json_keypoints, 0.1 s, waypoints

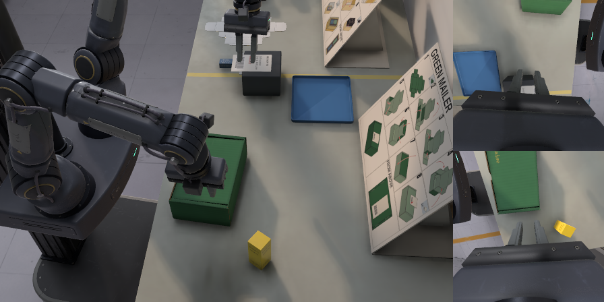R 487 -221 173, 0 26 -97, 100 0 0, 24. L 486 224 173, 0 -26 -97, -100 0 0, 24. Base. Camera 736 -850 1039, -20 64 -74, 97 22 -6
{"right": {"points": [486.8, -252.2, 289.1, 464.4, -221.5, 173.2, 508.7, -221.5, 173.1]}, "left": {"points": [485.5, 255.8, 288.4, 463.6, 224.4, 172.6, 507.8, 224.3, 172.7]}, "base": [0.0, 0.0, 0.000]}

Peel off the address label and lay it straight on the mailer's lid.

{"right": {"points": [487.4, -251.1, 289.1, 464.9, -220.5, 173.2, 509.2, -220.5, 173.0]}, "left": {"points": [486.7, 257.2, 288.0, 464.2, 224.6, 172.6, 508.4, 224.2, 172.5]}, "base": [-72.2, 39.0, -0.001]}
